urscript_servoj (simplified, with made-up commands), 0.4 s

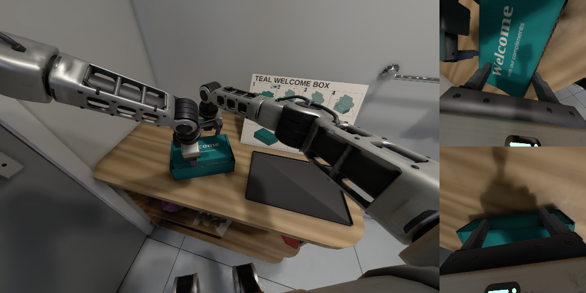R joints 76 2 -81 41 79 -73 34, 601 -13 68, 12 18 -98, 7 -98 -17, 100. L joints 109 11 -125 100 81 -57 5, 476 32 112, 36 3 -93, -93 -4 -36, 82. Torso joints 397. Base. Head -8 46. Camera 120 -12 491, 69 -10 -72, -14 -99 0
right: servoj([1.3294, 0.0368, -1.4171, 0.7175, 1.3701, -1.2748, 0.5971])
right: rq_move(23)
left: servoj([1.9051, 0.1947, -2.1782, 1.7459, 1.4092, -1.0009, 0.0848])
left: rq_move(65)
set_torso([0.397])
set_base([0.000, 0.000, 0.0000])
set_head([-0.1440, 0.7990])

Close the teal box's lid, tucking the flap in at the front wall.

right: servoj([1.3285, 0.0382, -1.4173, 0.7237, 1.3721, -1.2777, 0.5962])
left: servoj([1.9393, 0.2076, -2.1637, 1.8033, 1.4004, -1.0220, 0.1294])
left: rq_move(72)
set_base([0.000, 0.000, 0.0001])
set_head([-0.1460, 0.7964])
